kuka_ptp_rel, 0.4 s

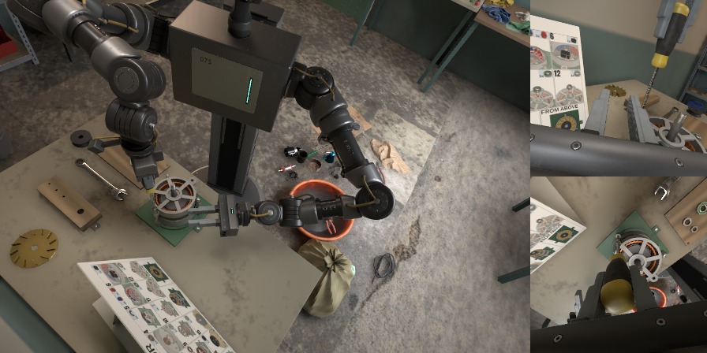R joints 128 9 -111 99 -69 35 50, 492 -69 292, -1 1 -100, -77 -64 0, 29. L joints 72 47 -110 120 27 -3 -117, 510 57 196, 43 -90 1, -90 -43 0, 24. Torso joints 726. Base. Camera 858 215 973, -58 -1 -81, -27 95 18

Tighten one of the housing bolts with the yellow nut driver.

R: PTP_REL {A1 -0.27, A2 0.31, A3 0.68, A4 0.39, A5 -0.33, A6 -0.79, A7 50.88}
R: GRIP(0.2)
L: PTP_REL {A1 0.04, A2 0.04, A3 0.01, A4 0.05, A5 -0.02, A6 -0.01, A7 0.02}
